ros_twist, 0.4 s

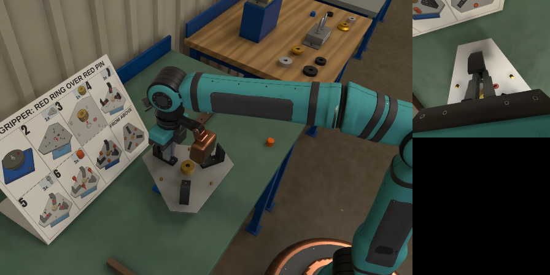R 556 381 95, 0 0 -100, 40 -92 0, 9. Base. Camera 4 715 832, 54 -45 -72, -57 -82 8

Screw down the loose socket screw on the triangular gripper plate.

twist: {linear: {x: 0.000, y: 0.000, z: 0.000}, angular: {x: 0.01, y: 0.00, z: -2.04}}
gripper: {position: 0.000}
cmd_vel: {linear: {x: 0.000, y: 0.000}, angular: {z: 0.000}}
